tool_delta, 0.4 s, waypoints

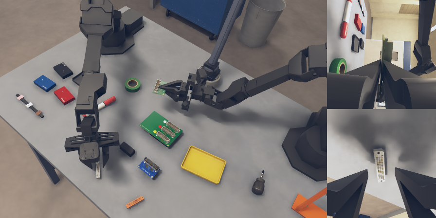R -135 779 364, 10 92 -38, 98 -3 18, 32. L 58 685 615, -97 1 23, -1 -100 1, 0. Camera 811, 7 79 61, 100 -9 0

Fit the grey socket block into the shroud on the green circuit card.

R505500510500501499500 L500500500500500500499
